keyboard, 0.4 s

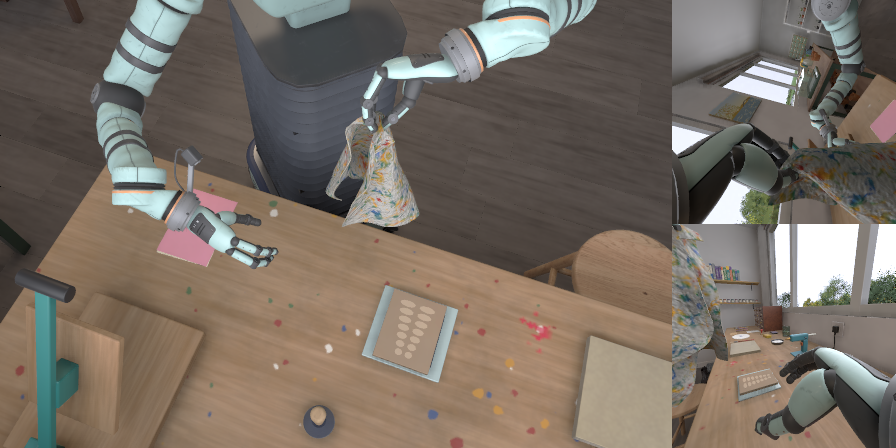R -110 797 388, 74 63 22, 42 -18 -89, 56, tips 12 5 105, 18 73 106, 3 73 105. L 60 575 446, -39 78 -48, 90 42 -5, 0, tips 13 -33 103, 16 -46 105, 3 -46 105. Camera 968, 1 89 46, 100 -1 0

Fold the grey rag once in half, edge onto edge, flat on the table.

R> d14 r23 s2 i3 q9 x8 thumb 0 3 1 index 0 -4 0 middle 0 -4 0 L> a1 w2 e6 x1
